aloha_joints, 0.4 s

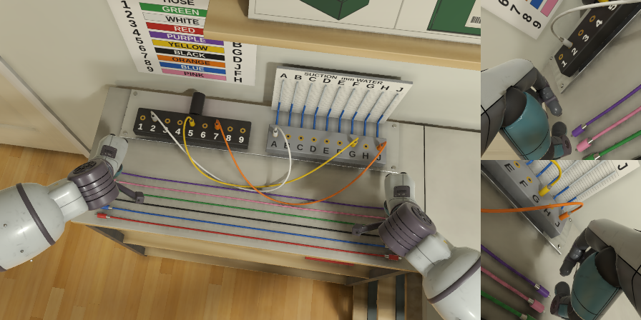R joints 133 60 -101 109 51 -74 49, 799 -357 65, 1 -34 -94, 100 2 0, 2, tips 24 42 133, 27 75 135, 9 54 93. L joints 147 62 -119 110 54 -69 53, 782 396 65, -2 34 -94, -100 -4 1, 3, tips 24 -41 133, 27 -75 136, 8 -54 93. Torso joints 291. Base. Camera 478 -9 1094, 34 6 -94, 16 -99 -1
[2.562, 1.077, -2.070, 1.922, 0.946, -1.203, 0.931, 0.02, 0.024, -0.041, 0.133, 0.027, -0.075, 0.136, 0.008, -0.054, 0.093, 2.316, 1.053, -1.764, 1.909, 0.885, -1.283, 0.857, 0.02, 0.024, 0.042, 0.133, 0.027, 0.075, 0.135, 0.009, 0.054, 0.093, 0.291, 0.000, 0.000, 0.000]

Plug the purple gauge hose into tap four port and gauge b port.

[2.548, 1.067, -2.077, 1.920, 0.930, -1.201, 0.946, 0.02, 0.024, -0.041, 0.134, 0.027, -0.075, 0.136, 0.008, -0.054, 0.092, 2.317, 1.042, -1.788, 1.908, 0.869, -1.277, 0.876, 0.02, 0.024, 0.041, 0.133, 0.027, 0.075, 0.135, 0.009, 0.054, 0.093, 0.292, 0.000, 0.000, 0.000]
